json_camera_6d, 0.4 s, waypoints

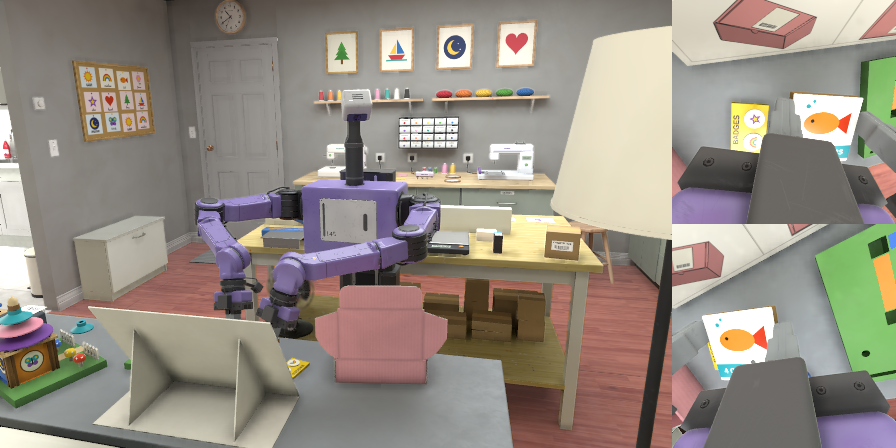R -272 302 1295, 3 99 -13, -89 9 46, 0. L -175 315 1231, -30 95 4, -84 -29 47, 0. Base. Camera 1465, -2 -97 -25
{"right": {"position": [-0.272, 0.302, 1.295], "rotation": [-0.464, -0.102, -0.880, -0.885, 0.092, 0.456], "gripper": 0.000}, "left": {"position": [-0.175, 0.315, 1.231], "rotation": [-0.459, -0.104, -0.882, -0.836, -0.286, 0.468], "gripper": 0.000}, "base": [0.000, 0.000, 0.000]}

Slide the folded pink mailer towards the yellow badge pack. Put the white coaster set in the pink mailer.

{"right": {"position": [-0.202, 0.255, 1.290], "rotation": [-0.374, -0.092, -0.923, -0.923, 0.131, 0.361], "gripper": 0.000}, "left": {"position": [-0.108, 0.266, 1.240], "rotation": [-0.374, -0.091, -0.923, -0.881, -0.278, 0.384], "gripper": 0.000}, "base": [0.000, 0.000, 0.000]}
